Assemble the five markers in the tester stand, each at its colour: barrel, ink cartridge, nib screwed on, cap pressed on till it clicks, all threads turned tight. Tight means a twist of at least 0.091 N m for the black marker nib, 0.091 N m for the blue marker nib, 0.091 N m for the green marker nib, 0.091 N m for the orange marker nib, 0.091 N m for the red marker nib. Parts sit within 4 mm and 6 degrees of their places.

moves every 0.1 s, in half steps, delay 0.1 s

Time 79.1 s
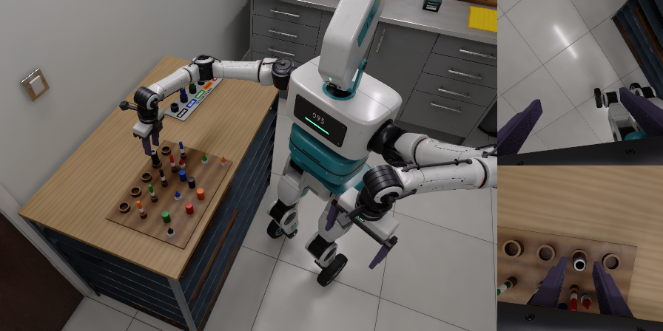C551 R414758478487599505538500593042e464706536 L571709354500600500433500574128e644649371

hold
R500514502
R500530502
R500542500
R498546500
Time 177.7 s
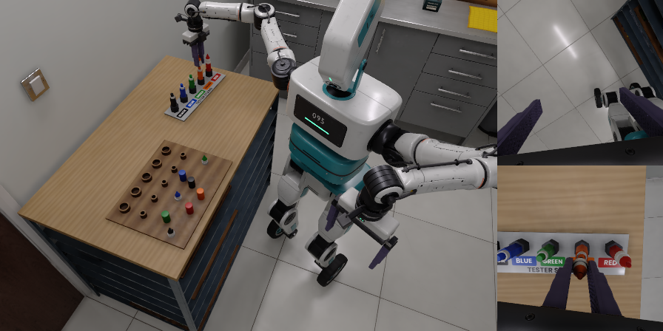C551 R449752609500600499556501583025e522684591 L571709354500600500433500574128e644649371

hold
R500504500
hold
hold
hold
R500506500
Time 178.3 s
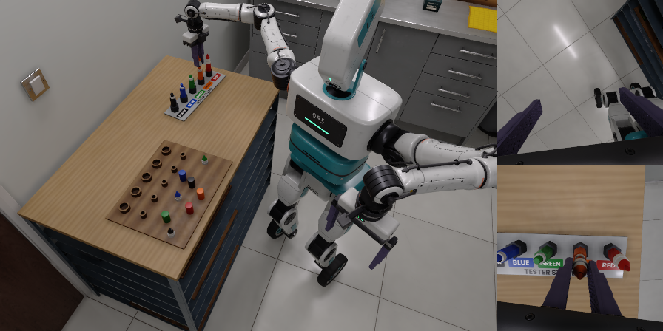C551 R449753609500600500556500583025e522684591 L571709354500600500433500574128e644649371

R500512500
R498516500
R498518498e500512502
R500518500
R500516500
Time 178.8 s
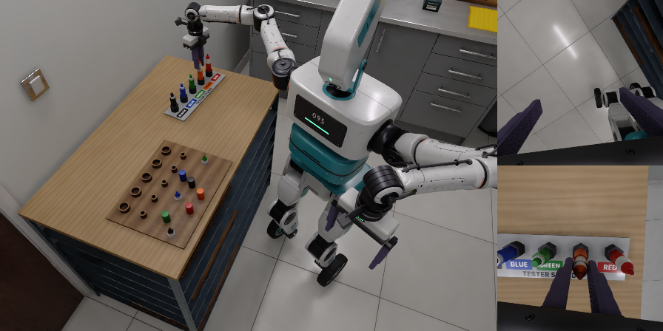C551 R449758609500600500556500583025e522686591 L571709354500600500433500574128e644649371

R500514500
R500512500
R500508500
R500504500
hold
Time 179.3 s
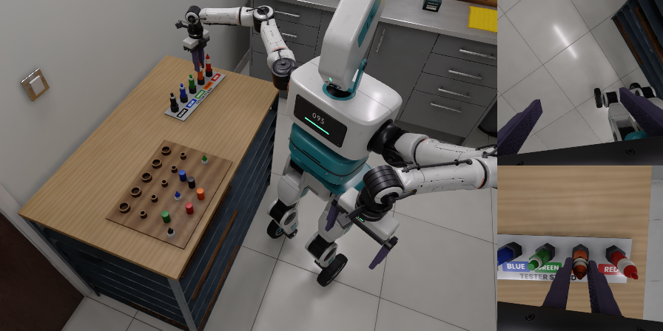C551 R449760609500600500556500583025e522687591 L571709354500600500433500574128e644649371

hold
R500502500500548500500
R500500500500596500500
R500500500500614500500e498498500
R500500500500614500500
R500500500500614500500
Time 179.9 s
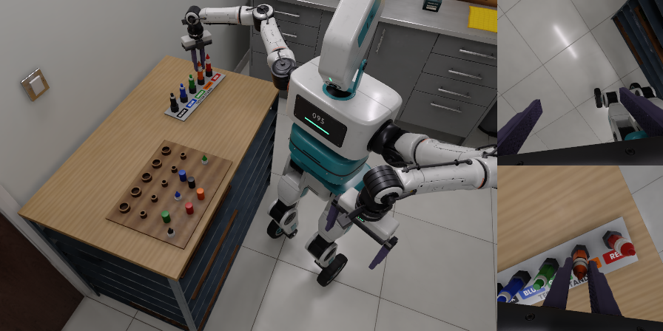C551 R449760609500600500596500529025e521685591 L571709354500600500433500574128e644649371

R500500500500614500500
R500500500500614500500e498490498
R500500500500614500500
R500500500500614500500
R500500500500614500500e496490497
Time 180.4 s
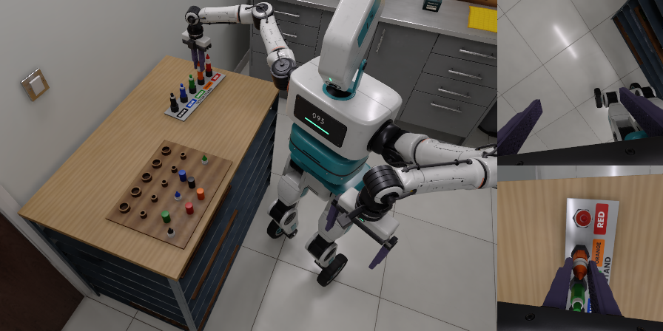C551 R448760609500600500571500429025e521682590 L571709354500600500433500574128e644649371

R500500498500614500500
R500500498500614500500
R500500498500614500500e496492497
R500500500500614500500
R500500500500614500500
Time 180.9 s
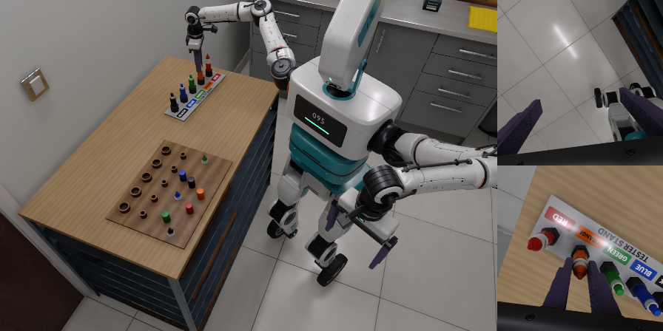C551 R448760609500600501471501404025e520679589 L571709354500600500433500574128e644649371

R500500500500616500500
R500500498500616500500e495488495
R500500498500614500500
R500500500500614500500
R500500500500614500500
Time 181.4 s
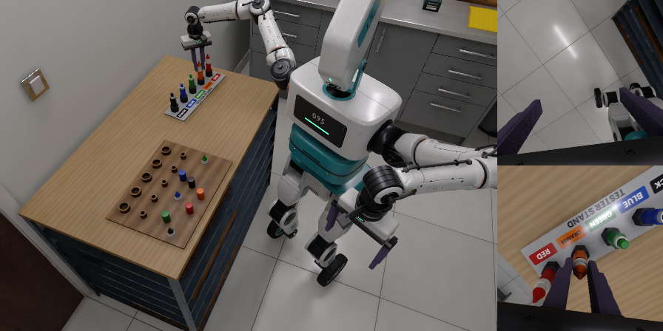C551 R449760609500600500402501482025e518674587 L571709354500600500433500574128e644649371

R500500500500614500500e495488495
R500500500500614500500
R500500498500614500500
R500500498500614500500
R500500500500614500500e494484491
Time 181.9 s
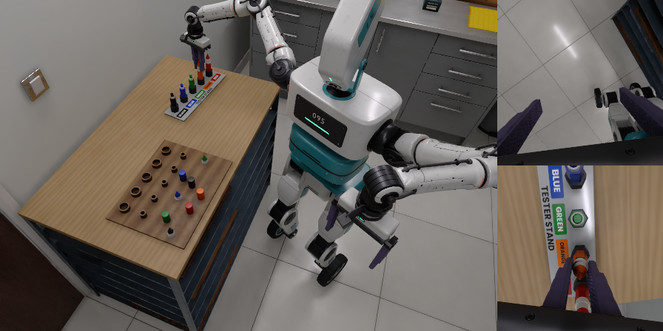C551 R449761609500600500438500578025e516669585 L571709354500600500433500574128e644649371

R500500500500608500510
R500500500500566500508
R500500500500522500500
hold
hold
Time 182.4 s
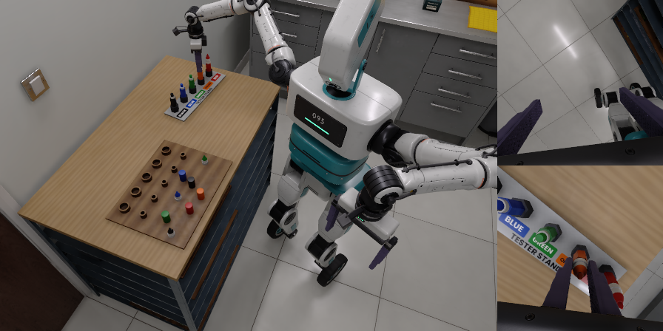C551 R449761609500600500496500600033e514667584 L571709354500600500433500574128e644649371

R500500500500500500500
R500500500500492500500
R500500500500454500500
R500500500500412500500
R500500500500394500500e512522513
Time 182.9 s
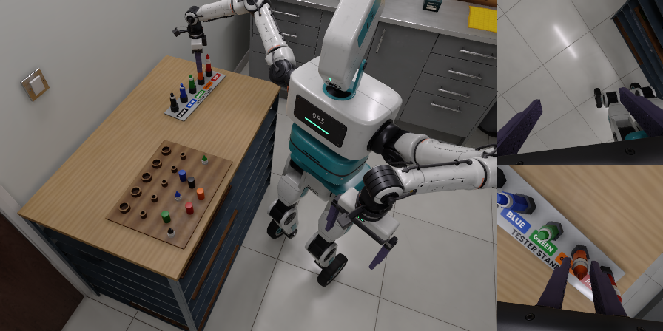C551 R449761609500600500472500596033e515668585 L571709354500600500433500574128e644649371

R500500500500390500500
R500500500500390500500
R500500500500390500500
R500500500500390500500e506522511
R500500500500390500500
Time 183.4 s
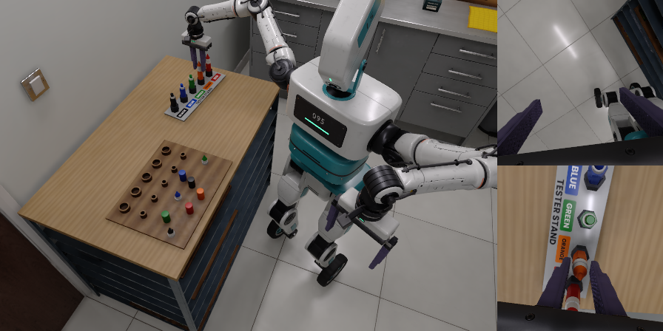C551 R449760609500600500403500524033e518674587 L571709354500600500433500574128e644649371

R500500500500392500500
R500500500500392500500
R498500500500390500500e505516505
R500500500500390500500
R500500500500390500500
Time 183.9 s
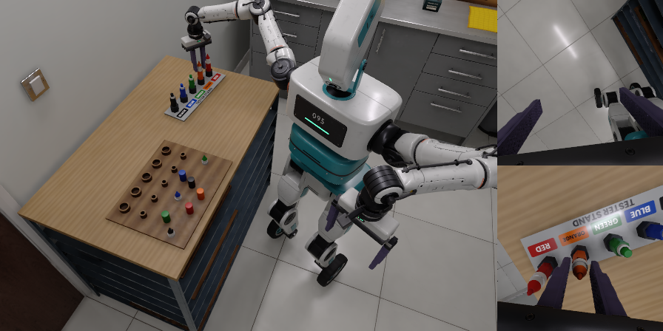C551 R448760609500600500430500428033e519678589 L571709354500600500433500574128e644649371

R500500500500390500500e507516505
R500500500500390500500
R500502500500390500500
R500500500500390500500e505512503
R500500498500390500500
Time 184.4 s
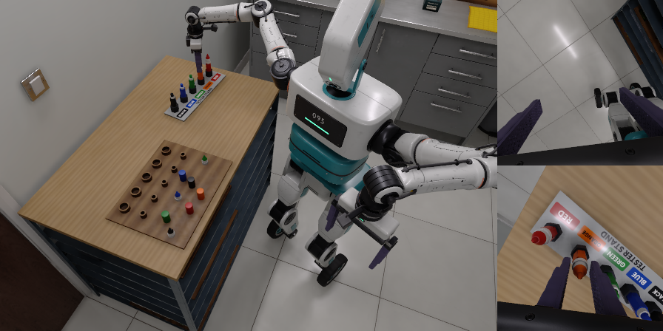C551 R449761609500600500527500404033e521681590 L571709354500600500433500574128e644649371

R500500500500390500500
R500500500500390500500e505512503
R500500500500390500500
R500500500500390500500
R500500500500392500500e502512502
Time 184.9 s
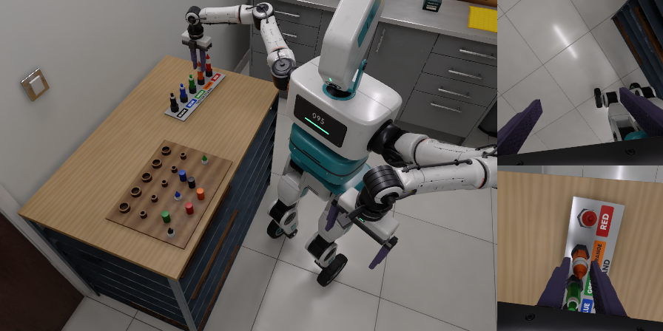C551 R449760609499600500597501475033e521684591 L571709354500600500433500574128e644649371

R500500500500392500500
R500500500500390498500
R500500500500390498500e502512500
R500500500500390500500
R502500500500398500487
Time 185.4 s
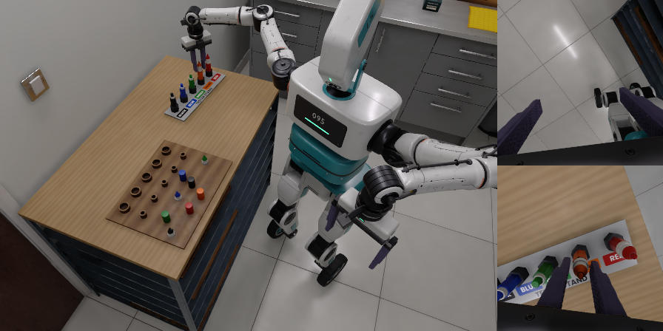C551 R448760609500600500571501571033e522687591 L571709354500600500433500574128e644649371

R502500500500436500500
hold
hold
R500500500500500500500
hold
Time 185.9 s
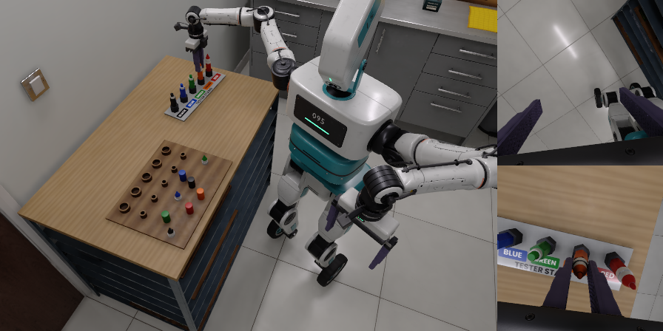C551 R449760609500600499538501592025e522687591 L571709354500600500433500574128e644649371

hold
R500502500500546500500
R500502500500594500500e500498500
R500502500500610500500
R500502500500610500500
R500502500500610500500e498494500
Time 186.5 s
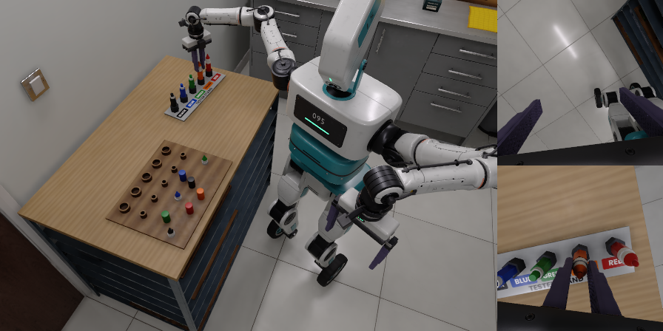C551 R449760609499600500587501550025e522685591 L571709354500600500433500574128e644649371

R500502500500610498500
R500502500500610498500
R500502500500610500500e498492498
R500502500500610500500
R500502500500610500500
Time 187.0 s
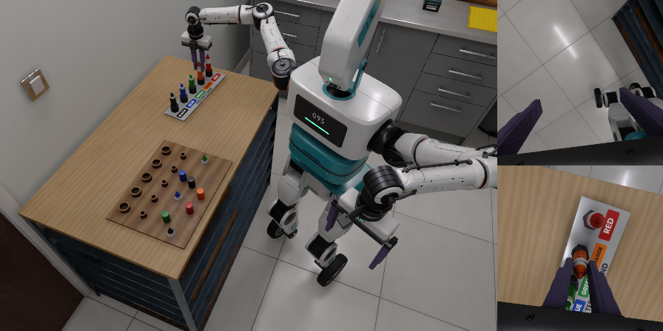C551 R448761609499600501587501450024e521683591 L571710354500600500433500574128e644649371

R500502500500610500500e498492498
R500502500500610500500
R500502500498610500500
R500502500498610500500
R500502498500608500500e496492497
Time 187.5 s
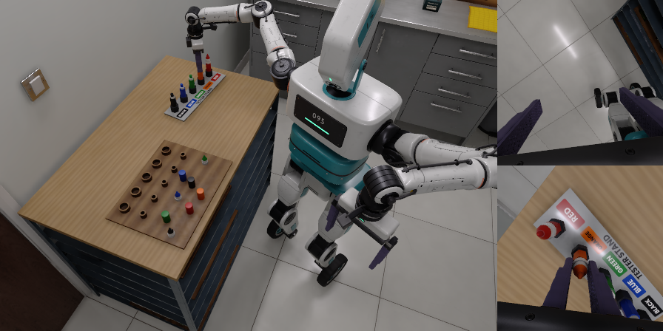C551 R448761609500600500500500400024e520680590 L571709354500600500433500574128e644649371

R500502498500608500500
R500502498500610500500
R500502498500610500500
R500500498500610500500e496492497
R500500500498610500500
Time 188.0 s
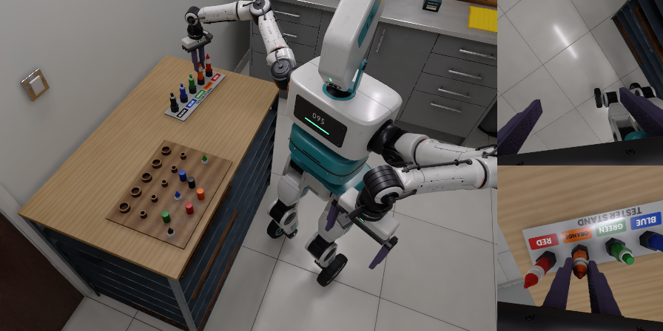C551 R449761609500600501414501449024e519676588 L571709354500600500433500574128e644649371

R500502500498610500500
R500502498500610500500
R500500498500610500500
R500500498500610500500e495486493
R498500500500610500500
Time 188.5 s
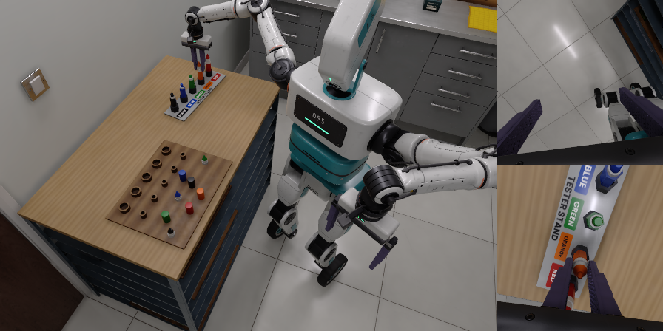C551 R449761609500600500413500549024e517672586 L571709354500600500433500574128e644649371

R498500500500610500500
R500502500500610500500
R500502500500602502510e495486493
R500500500500564500509
R500500500500522500500
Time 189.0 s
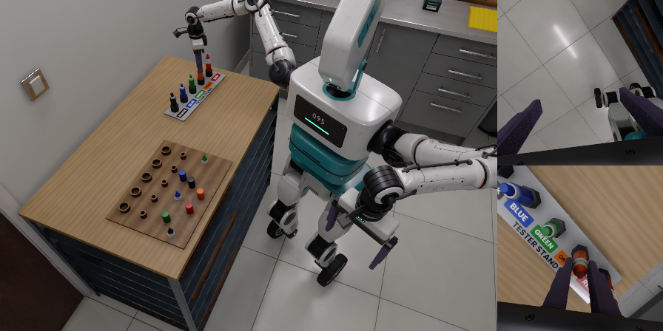C551 R449761609500600500492500600024e515668584 L571709354500600500433500574128e644649371

hold
R500500500500492500500
R500500500500454500500
R500500500500412500500
R500500500500394500500e507522514
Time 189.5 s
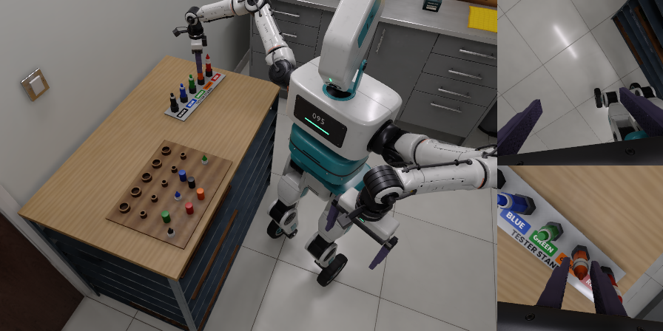C551 R449761609500600500472500596033e516669585 L571709354500600500433500574128e644649371

R500500500500390500500
R500500502500390500500
R500500502500390500500
R500500500500390500500e506520509
R500500500500390500500
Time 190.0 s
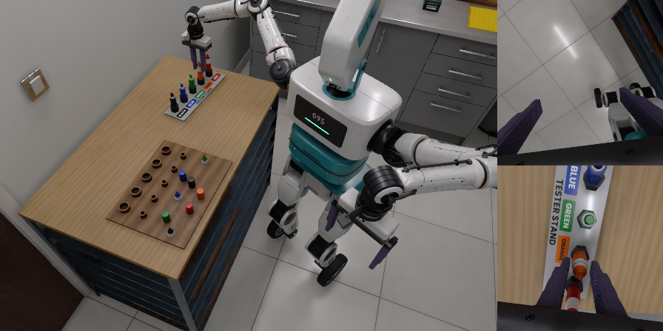C551 R449761609500600499403500525033e518674588 L571709354500600500433500574128e644649371

R500500500500390500500
R500500500500390500500e507520507
R500500500500390500500
R498502500500390500500
R500500498500390500500
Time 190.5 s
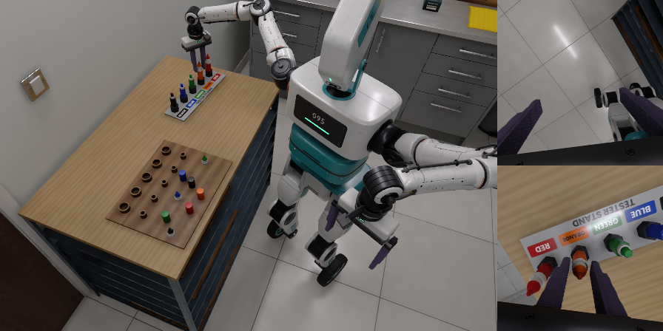C551 R448761609500600500430500428033e519679589 L571709354500600500433500574128e644649371

R500500498500392500500e507516505
R500500500500392500500
R500500500500390500500
R500500500500390500500
R500500500500390500500e507514504
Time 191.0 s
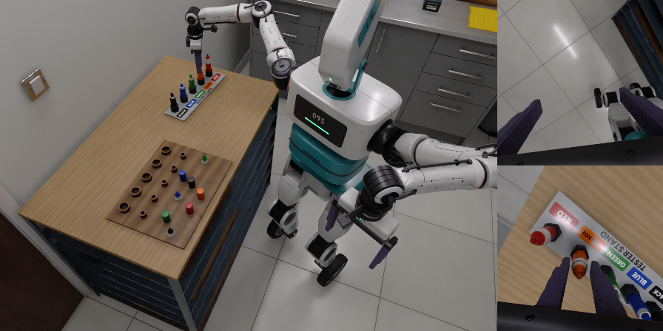C551 R448761609500600500526500404033e520681590 L571709354500600500433500574128e644649371

R500500500500390500500
R500500500500390500500
R500500500500390500500
R502500500500390500500e501516504
R502500500500390500500
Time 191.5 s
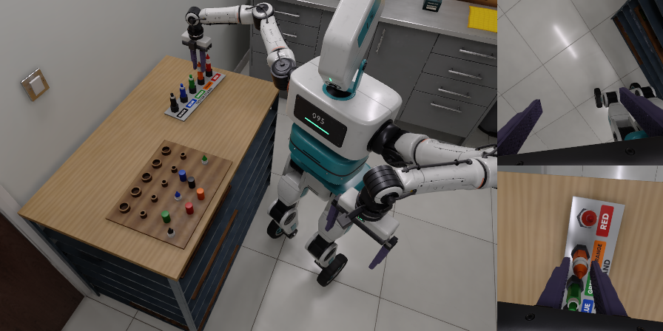C551 R449761609499600500597501475033e522685591 L571709354500600500433500574128e644649371

R500502500500390500500
R500502500500390498500
R500500500500390498500e500510500
R500500500500390500500
R500500500500398500486
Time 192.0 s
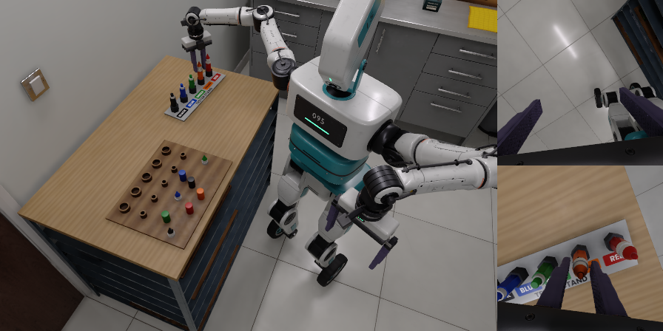C551 R449761609500600500570501571033e522687591 L571709354500600500433500574128e644649371

R500500500500438500500
R500500500500478500500
hold
hold
hold
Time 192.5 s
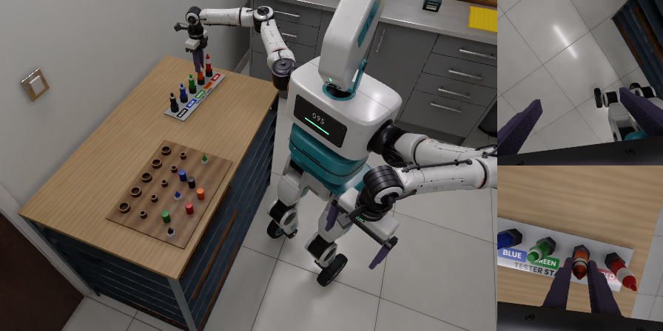C551 R449761609499600499538501592024e522687591 L571709354500600500433500574128e644649371

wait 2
R500500500500546500500e502502500
R500500500500594500500
R500500500500610500500
R500500500500610498500e498494498
R500500500500610498500
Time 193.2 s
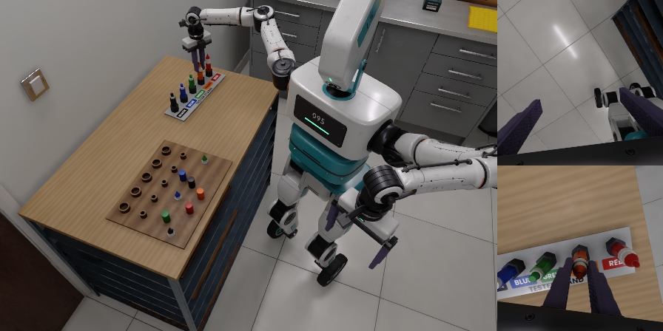C551 R448761609499600500587501549024e522686591 L571709354500600500433500574128e644649371

R500500500500610500500
R502500500500610500500e496492499
R502500500500610500500
R500500498500610500500
R500500498498610500500e496492497
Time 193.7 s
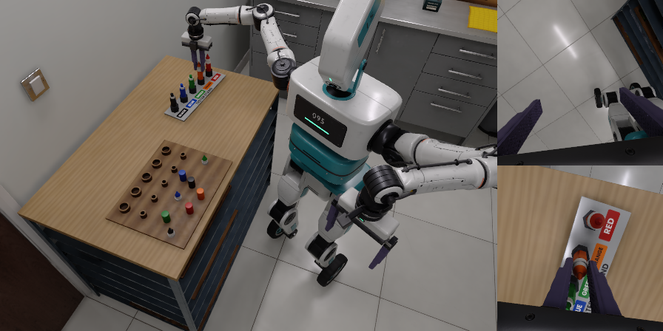C551 R448761609499600501586501450024e521683591 L571709354500600500433500574128e644649371

R500500498498610500500
R500500498498610500500
R500500498500608500500e496490497
R500500498500610500500
R500500500498610500500
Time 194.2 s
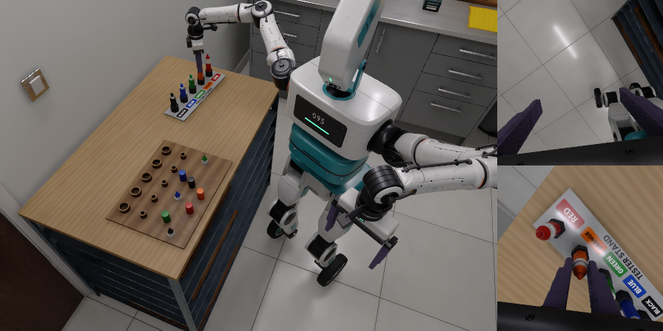C551 R449761609500600501500501400024e520680590 L571709354500600500433500574128e644649371

R500500500498610500500e495494497
R500500498500610500500
R500500498500610500500
R500500500500610500500
R500500500500610500500e495488495
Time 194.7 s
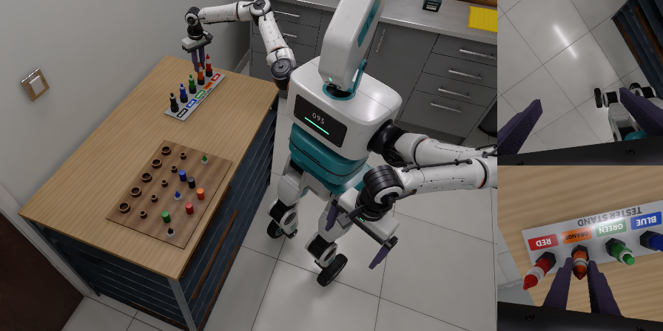C551 R449761609500600500413501450024e519676588 L571709354500600500433500574128e644649371

R500500500500610500500
R500500500500610500500
R500500500500610500500e493488495
R500500500500610500500
R500500500500610500500
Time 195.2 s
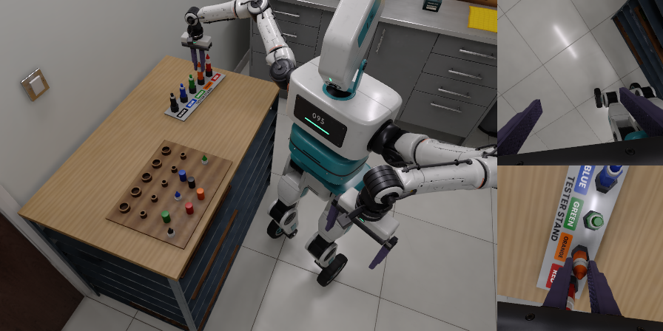C551 R449761609501600500413501550024e517673587 L571709354500600500433500574128e644649371

R500500500500610500500
R500500500500610500500e493486493
R500500498500602500510
R500500500500562500509
R500500500500522500500
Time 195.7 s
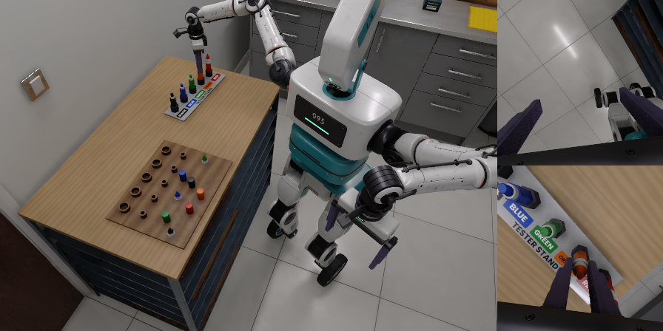C551 R449762609500600500492500600024e515668584 L571709354500600500433500574128e644649371

hold
hold
R500500500
R500500500500492500500
R500500500500456500500
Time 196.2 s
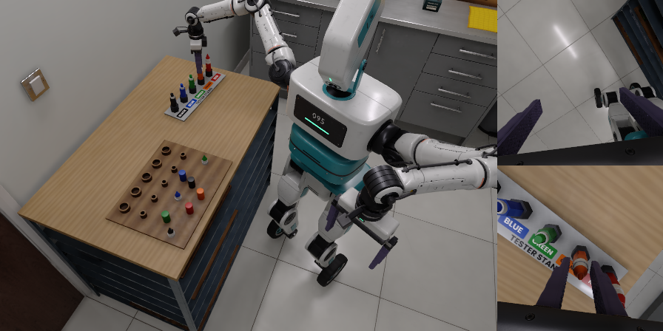C551 R449762609500600499496501600033e515668584 L571709354500600500433500574128e644649371

R500500500500418500500
R500500500500400500500e510520512
R500500500500398500500
R500500500500398500500
R500500500500398500500
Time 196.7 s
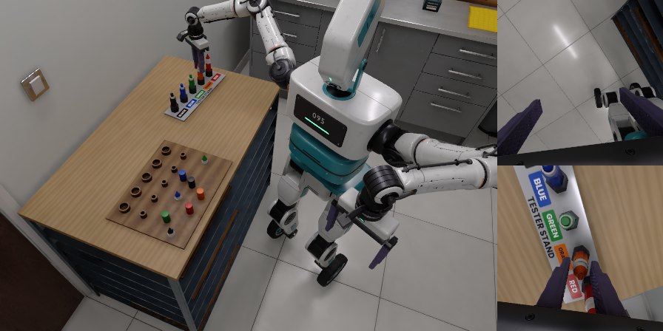C551 R449761609500600499425501566033e517673587 L571709354500600500433500574128e644649371

R500500500500398500500e509520508
R498500500500398500500
R500500500500396500500
R500500500500396500500
R500500500500398500500e507514505
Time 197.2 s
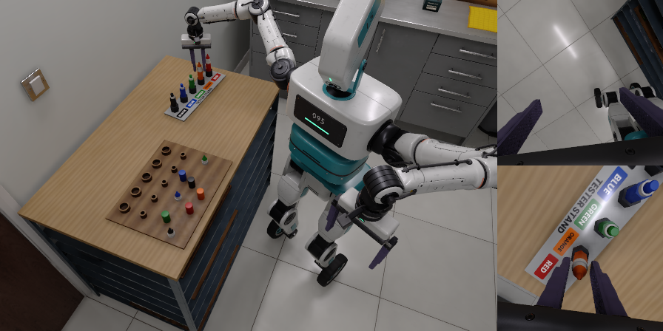C551 R449761609501600500403500475033e518677588 L571709354500600500433500574128e644649371

R500500500500406500486
R500500500500440500500
hold
hold
hold
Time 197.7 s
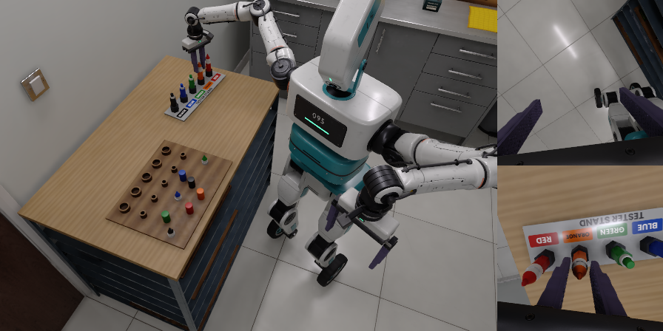C551 R449761609501600500431500427025e519678589 L571709354500600500433500574128e644649371

hold
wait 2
R500502500500546500500
R500502500500592500500e498494498
R500502500500606500500
R500502500500608500500
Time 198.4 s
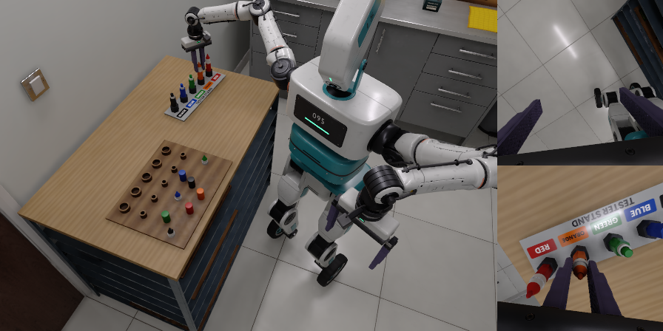C551 R449761609500600500407500464024e519677589 L571709354500600500433500574128e644649371

R500502500500608500500
R500502500500608500500e493488495
R500502500500608498500
R500502500500608498500
R500500500500610500500e493484493
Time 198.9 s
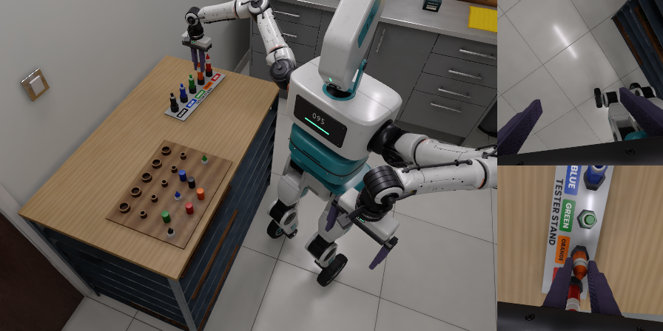C551 R449762609500600500421500561025e516672586 L571709354500600500433500574128e644649371

R500500500500606500500
R500500500500586500500
R500500500500564500500
R500500498500536500500
hold
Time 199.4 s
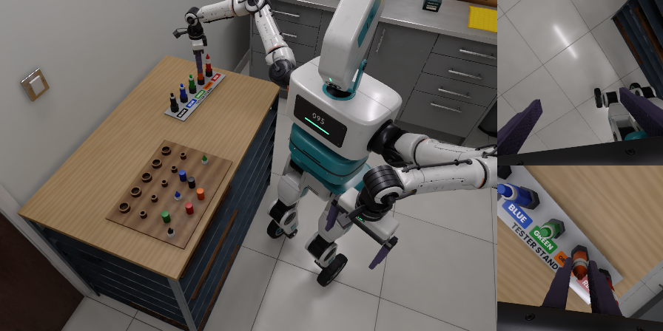C551 R448762609500600500487500599025e515668584 L571709354500600500433500574128e644649371

hold
R500500500498492500500
R500500500498484500513
R500500498500488500500
hold
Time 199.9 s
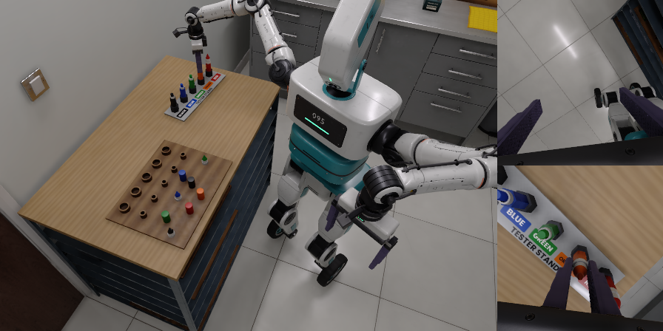C551 R449762609500600500482500598024e515669585 L571709354500600500433500574128e644649371

R500500500
hold
hold
R500496500
R500474500
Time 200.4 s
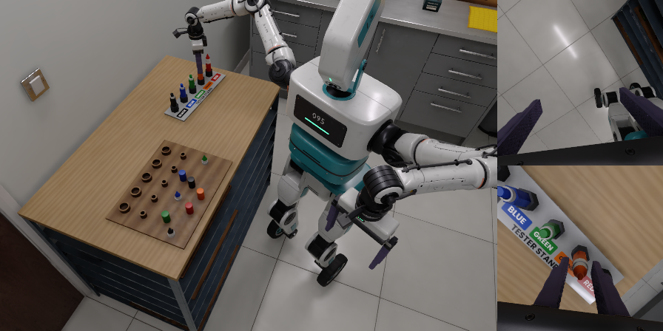C551 R449762609500600500481500598037e515669585 L571709354500600500433500574128e644649371

R500448500500500500503e515486499
R501422496500498500500e519478496
R503414486500492500500
R507446453500472500500
R511488414500452500500
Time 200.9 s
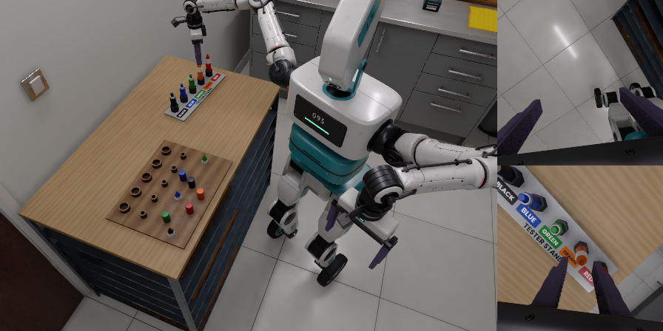C551 R449745607500600500476500597040e520662583 L571709354500600500433500574128e644649371

R512512398500442500500
R513516396498440500500e518498504
R511516394498442500500e511504504
R513516396498442500500
R513516396498440500500
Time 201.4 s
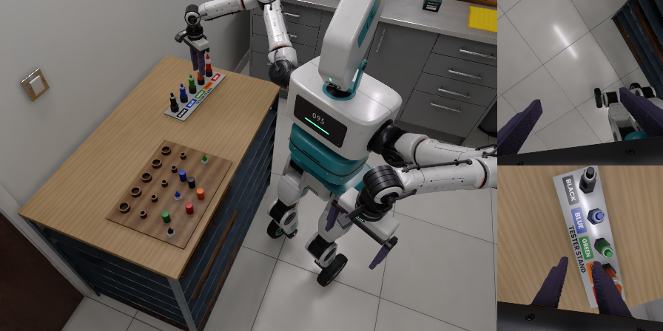C551 R452747579500600500429500571040e525660583 L571709354500600500433500574128e644649371

R513516396498440500500
R513516394498442498500
R513516394500442500500e471516502
R513516396500442500500e465522501
R513516396498442500500e456524497
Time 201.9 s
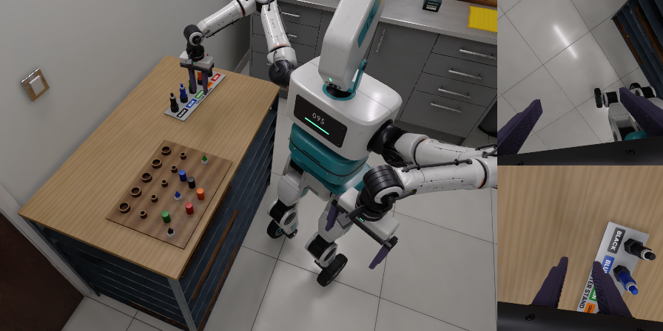C551 R455752550500600501402500521040e518663583 L571709354500600500433500574128e644649371

R513516396498442500500e446528493
R513516396498442500500e438536492
R513516396498442500500
R511516396498442500500
R513516396500442500500
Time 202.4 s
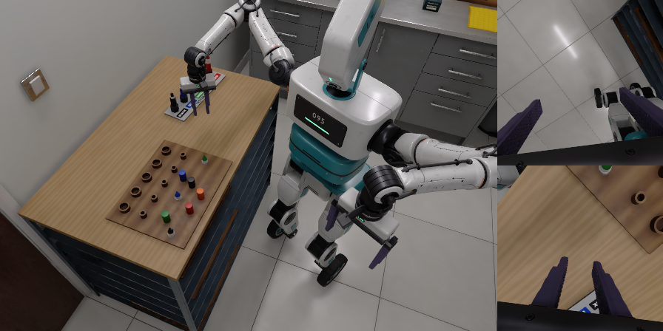C551 R459756521500600500406500465040e500674579 L571709354500600500433500574128e644649371

R513516396500440500500
R513516396498440500500
R511518396498442500500
R511518396500444500500
R513518403500446500500e447604400
